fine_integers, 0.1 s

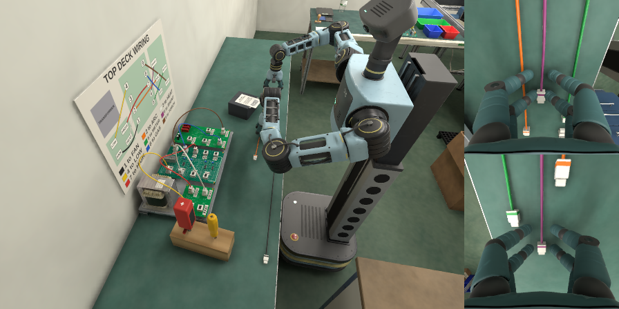R 374 -421 21, 0 0 -100, 100 0 0, 26, tips 19 -21 131, 19 20 131, -19 21 131, -19 -21 131. L 375 -49 15, 0 0 -100, -100 -1 0, 21, tips 19 17 131, 19 -20 131, -19 -13 130, -19 11 130. Base. Camera 371 840 822, 13 -67 -73, -98 -18 0
37352,-42130,2063,-22155,-22254,64,2568,1904,-2141,13093,1857,2047,13077,-1857,2099,13065,-1857,-2098,13097,37478,-4857,1490,-22263,22151,-36,2058,1865,1680,13099,1857,-1999,13096,-1857,-1286,13015,-1857,1123,12993,0,0,0

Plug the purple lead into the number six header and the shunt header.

37339,-42120,4358,-22148,-22252,55,2535,1909,-2140,13093,1857,2106,13083,-1857,2098,13060,-1857,-2099,13093,37471,-4845,1484,-22262,22146,-42,2070,1869,1628,13097,1857,-2013,13090,-1857,2806,9876,-1857,-2936,9819,-4,-4,3
